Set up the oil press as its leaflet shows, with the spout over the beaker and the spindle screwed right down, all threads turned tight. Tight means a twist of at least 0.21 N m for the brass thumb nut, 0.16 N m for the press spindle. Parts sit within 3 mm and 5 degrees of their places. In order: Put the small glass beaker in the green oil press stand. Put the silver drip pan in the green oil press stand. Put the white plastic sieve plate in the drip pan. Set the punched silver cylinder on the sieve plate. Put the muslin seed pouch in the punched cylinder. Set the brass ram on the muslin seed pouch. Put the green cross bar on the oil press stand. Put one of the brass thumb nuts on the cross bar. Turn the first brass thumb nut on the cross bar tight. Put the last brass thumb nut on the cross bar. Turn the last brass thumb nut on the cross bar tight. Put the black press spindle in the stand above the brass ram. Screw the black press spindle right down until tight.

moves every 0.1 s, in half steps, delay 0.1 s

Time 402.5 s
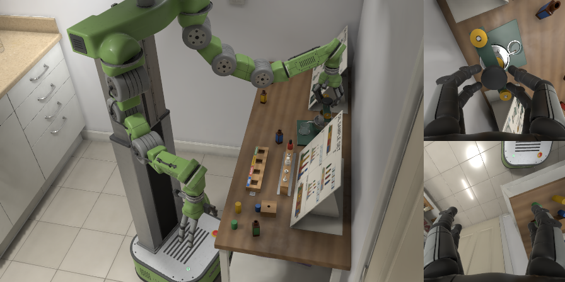C541 R472790483500600500557500582126t518426647i518574647m482574647r482426647e429751543 L613784642500600500403500526046t518531646i518469646m482469646r482531647e539742639

L497498499498390501500
L498498501500390500500
L498498501500394500500
L497498499500414500500
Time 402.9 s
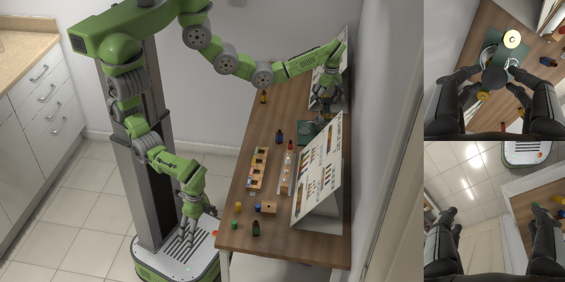C541 R472790483500600500557500582126t518426647i518574647m482574647r482426647e429751543 L613784642500600500414500450046t518531646i518469646m482469646r482531647e539743639

L496496500500438500500
L496496500500466500500
L496498502500486500500
hold
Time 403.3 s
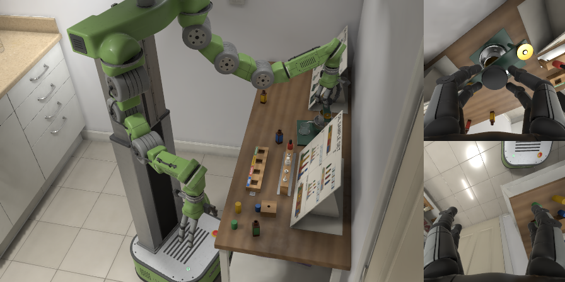C541 R472790483500600500557500582126t518426647i518574647m482574647r482426647e429751543 L613784642500600500427500432046t518531646i518469646m482469646r482531647e539743639

L497498499
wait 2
Lt500498500i500503500m500502500r500497500
L497498499500502500500t500492500i500508500m500508500r500491500
L497498499500504500500t500494500i500505500m500505500r500495500
Li500506499m500506499r500494499
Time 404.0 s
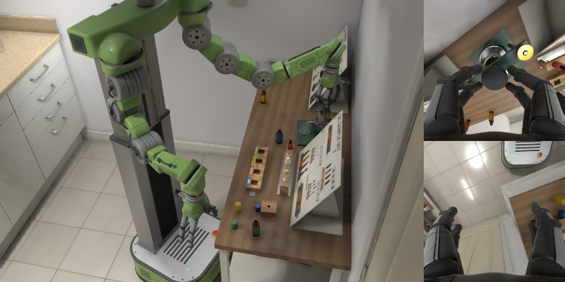C541 R472790483500600500557500582126t518426647i518574647m482574647r482426647e429751543 L613784642500600500426499432037t518527646i518473646m482473646r482527647e540743639

L497496499499504498500t500493498i500511497m500511497r500489497
L497496499499506498500t500494498i500510497
L496498500500512500500m500508498
L496496500502522499500
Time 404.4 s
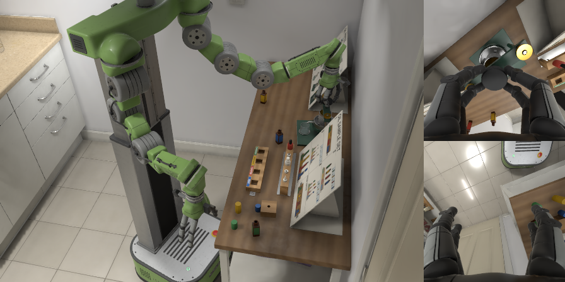C541 R472790483500600500557500582126t518426647i518574647m482574647r482426647e429751543 L613784641500600499423500437031t518524646i518477646m482477646r482524646e539743639

L497496499502544499500
L497496499500566500500t500495499i500509498m500508498
L496496500500590500500r500490497
L498498501500608500500t500494498i500511497m500510497r500488496
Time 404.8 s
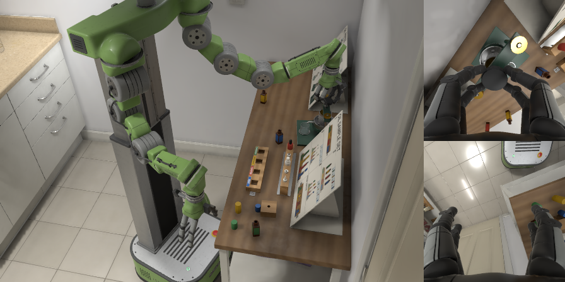C541 R472790483500600500557500582126t518426647i518574647m482574647r482426647e429751543 L613784641500600500402500479031t518523646i518477646m482477646r482524646e539743639

L497498499500616500500t500493498i500513496m500511497r500487496
L496498500500618500500
L496498500499618498500
L497498499500618500500
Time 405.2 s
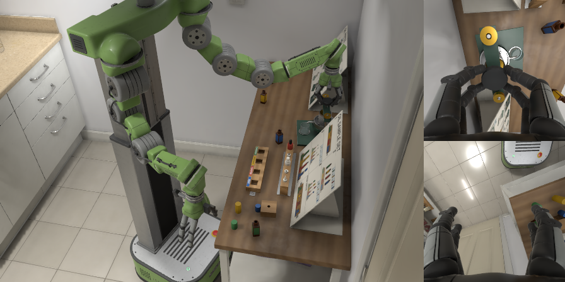C541 R472790483500600500557500582126t518426647i518574647m482574647r482426647e429751543 L613784641500600499421501561030t519523646i518477646m482478646r482523646e539742639

L498498501502618499500
L496496500502618499500
L496496500500618500500
L498498501500618500500
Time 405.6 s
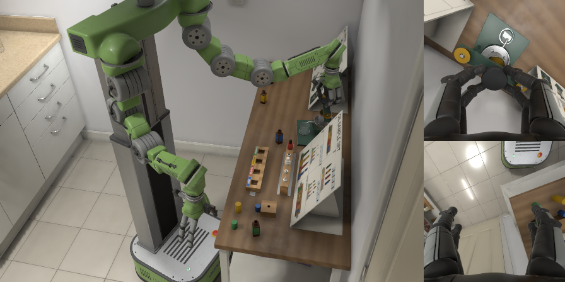C541 R472790483500600500557500582126t518426647i518574647m482574647r482426647e429751543 L613784641500600500485500599030t519523646i518477646m482478646r482523646e538740639

L496498502499618498500
L496496502499618498500
L498498501502618499500
L498498501502618499500
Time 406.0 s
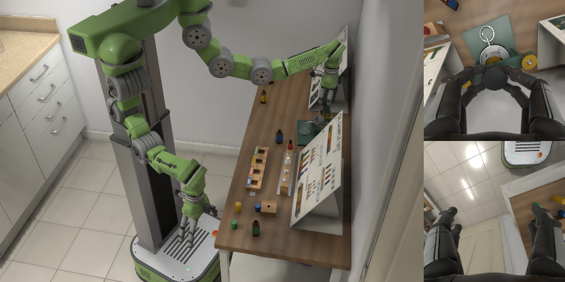C541 R472790483500600500557500582126t518426647i518574647m482574647r482426647e429751543 L613785641500600499567501574030t519523646i518477646m482478646r482523646e538738639

L497496499500618500500
L498498501499618498500
L498498501499618498500
L496496502501616497500
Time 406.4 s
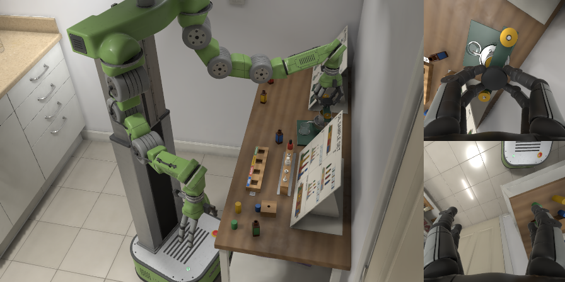C541 R472790483500600500557500582126t518426647i518574647m482574647r482426647e429751543 L613785641500600499599500485029t519523646i518477646m482478646r482523646e537735639

L498498501502618499500
L498498501500618500500
L498496501500618500500
L498498501499618498500
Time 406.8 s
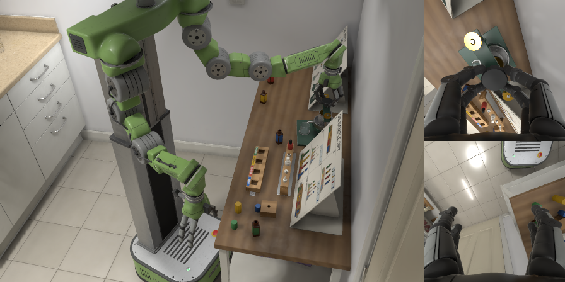C541 R472790483500600500557500582126t518426647i518574647m482574647r482426647e429751543 L613785641500600500561500420029t519523646i518477646m482478646r482523646e537732639

L497498499499618498500i501512496m501511496r501488496
L498498501499614498500
L498496501500590500500
L497496499500562500500
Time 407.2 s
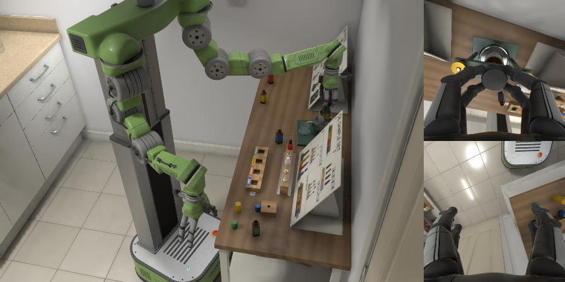C541 R472790483500600500557500582126t518426647i518574647m482574647r482426647e429751543 L613785642500600500475500403030t519523646i518477646m482478645r482523646e536728639

L497496499500534500500
hold
hold
hold
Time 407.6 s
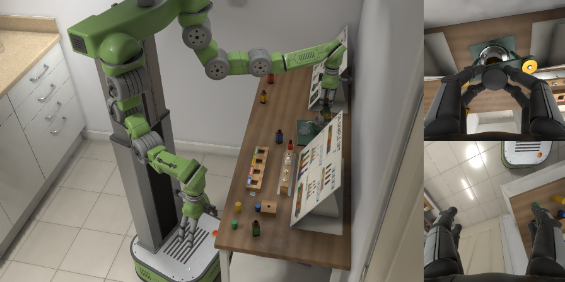C541 R472790483500600500557500582126t518426647i518574647m482574647r482426647e429751543 L613785642500600499461499408029t519523646i518477646m482478645r482523646e536728639

Li501512496m501510497r501487496
Li501512496m501510497r501487496
Li501512496m501511497r501487496
Li501512496m501511496r501487496
Li501512496m501511496r501487496
Li501512496m501511496r501487496
Li501512497m501510497r501487496
Lt499496499i501506499m501505499r501494499
Lt500499500i500501500m500501500r500499500
L497496499500496500500t500501500i500499500m500499500r500501500
L497496499500490500500t500502500i500499500m500499500r500502500
L497496499500474500500t500502500i500498500m500498500r500502500
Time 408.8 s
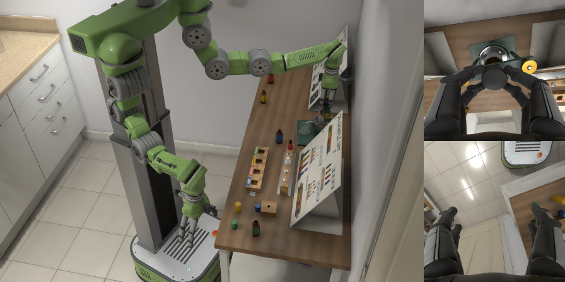C541 R472790483500600500557500582126t518426647i518574647m482574647r482426647e429751543 L613785641500600499464499407033t519525646i518475646m482476646r482525647e536728639

L497496499500454500500t500503500i500498500m500498500r500502500
L497498499500428500500t500505500i500494500m500494500r500505500
L496500500500406500500i500495500
L496498500500392500500
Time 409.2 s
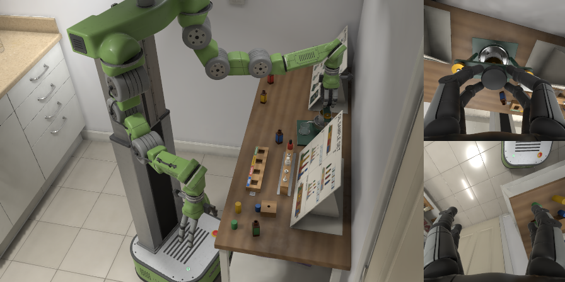C541 R472790483500600500557500582126t518426647i518574647m482574647r482426647e429751543 L614784641500600499514499401042t519529646i518471646m482471646r482529647e537730639

L496498500500388500500t500502500i500498500
L498498501500388500500
L497500499500388500500
L497498499500386500500
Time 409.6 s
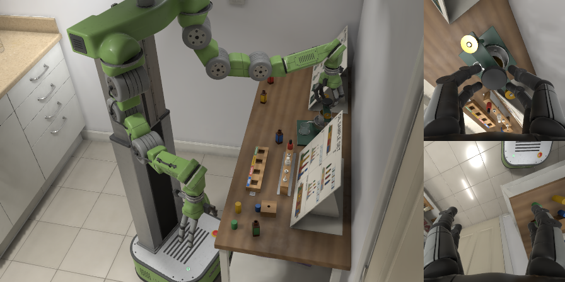C541 R472790483500600500557500582126t518426647i518574647m482574647r482426647e429751543 L613785641500600499583499444046t519531646i518469646m482469646r482531647e537734639

L497498499500386500500
L498498501500388500500
L496498502500388500500
L496498500500388500500
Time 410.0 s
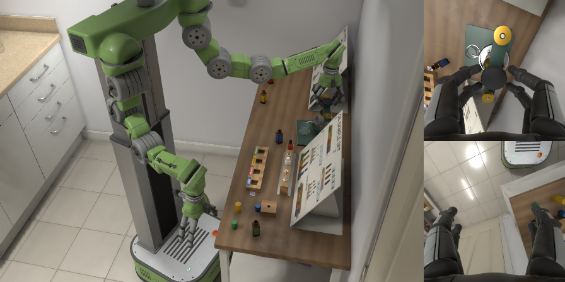C541 R472790483500600500557500582126t518426647i518574647m482574647r482426647e429751543 L613785641500600500597500525046t519531646i518469646m482469646r482531647e537737639

L497498499498388501500
L497496499498388501500
L498498501500388500500
L497498499500388500500
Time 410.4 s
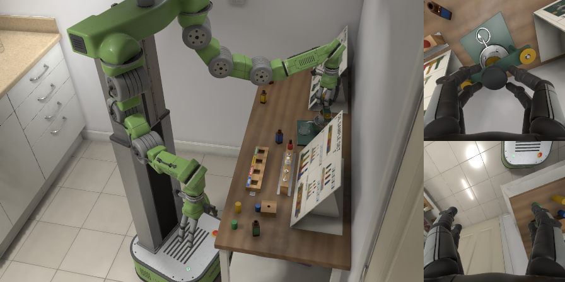C541 R472790483500600500557500582126t518426647i518574647m482574647r482426647e429751543 L613785641500600500547500589046t519531646i518469646m482469646r482531647e538739639

L497498499500386500500
L497498499498388501500
L498498501498388501500
L496498502500386500500
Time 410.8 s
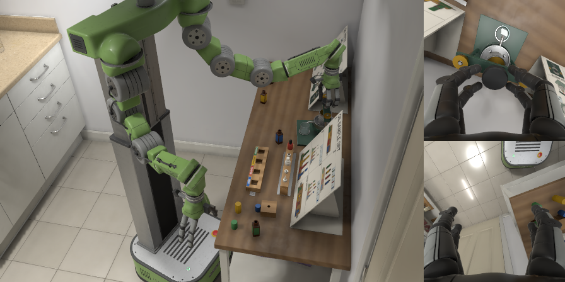C541 R472790483500600500557500582126t518426647i518574647m482574647r482426647e429751543 L613785641500600500455500589046t519531646i518469646m482469646r482531647e538741639

L496496502500388500500
L497498499500388500500
L497498499500388500500
L497496499500388500500
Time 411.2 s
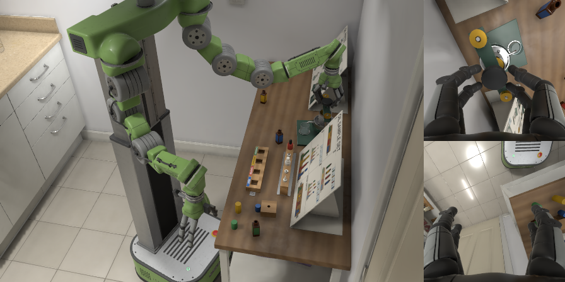C541 R472790483500600500557500582126t518426647i518574647m482574647r482426647e429751543 L614785641500600500404500527046t519531646i518469646m482469646r482531647e539742639

L496498500498388501500
L497498499500386500500
L496498502500388500500
L497498499499400498500
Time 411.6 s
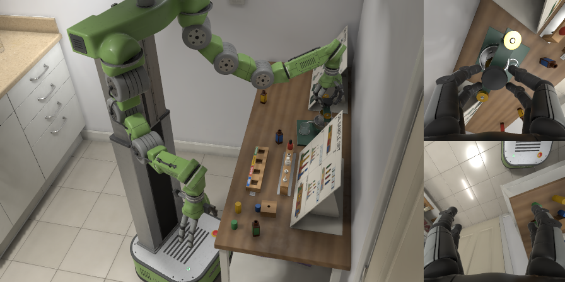C541 R472790483500600500557500582126t518426647i518574647m482574647r482426647e429751543 L613785641500600500411500455046t519531646i518469646m482469646r482531647e539743639

L497498499499424498500
L496498500500452500500
L496496500500478500500
L497496499500494500500
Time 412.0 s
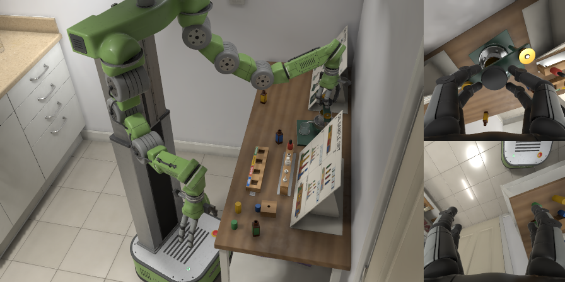C541 R472790483500600500557500582126t518426647i518574647m482574647r482426647e429751543 L613785641500600500435500424046t519531646i518469646m482469646r482531647e539744639

hold
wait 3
L496498502
hold
hold
